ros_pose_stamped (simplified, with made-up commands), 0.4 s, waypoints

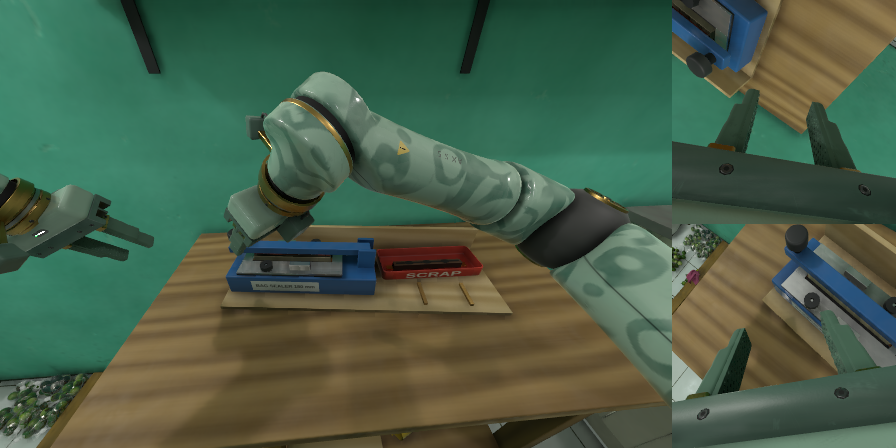R 473 126 226, 37 51 -77, 81 -58 1, 65. L 491 363 181, 46 -29 -84, -19 89 -41, 45. Base. Head 1 34. Camera 197 2 433, 83 2 -56, 2 -100 0
right_pose: {position: {x: 0.4725, y: 0.1258, z: 0.2261}, orientation: {x: -0.836, y: -0.432, z: -0.301, w: 0.152}}
right_gripper: {position: 0.0651}
left_pose: {position: {x: 0.4906, y: 0.3633, z: 0.1807}, orientation: {x: -0.142, y: 0.949, z: -0.186, w: 0.213}}
left_gripper: {position: 0.0450}
base: {forward: 0.0000, left: 0.0000, turn_left: 0.000}
head: {pan: 0.020, tilt: 0.595}

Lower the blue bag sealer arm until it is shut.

finished: true
